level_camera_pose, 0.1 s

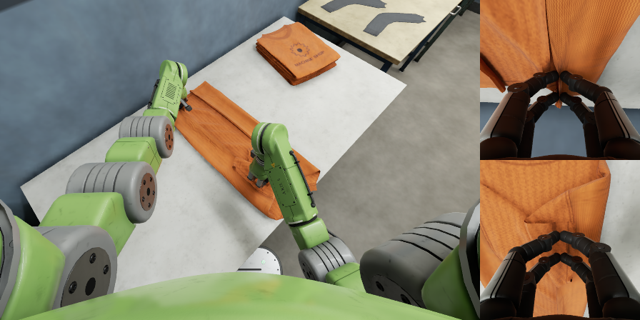R 75 713 290, 0 100 0, -70 0 -72, 0, tips 19 -6 146, 18 7 147, -18 7 147, -18 -6 147. L -278 742 639, -26 92 30, -72 3 -70, 0, tips 19 7 147, 18 -9 147, -18 -8 148, -18 7 148. Base. Head 0 63. Camera 774, 0 89 45, 100 0 0
R519678323500600500430500428000t500500500i500500500m500500500r500500500 L431686410474592530428503430000t500500500i500500500m500500500r500500500 B500500500 E500500

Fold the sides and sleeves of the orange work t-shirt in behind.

R519679322500600500430500428004t500492499i500506499m500507499r500493499 Lt500482491i500526485m500527484r500471483
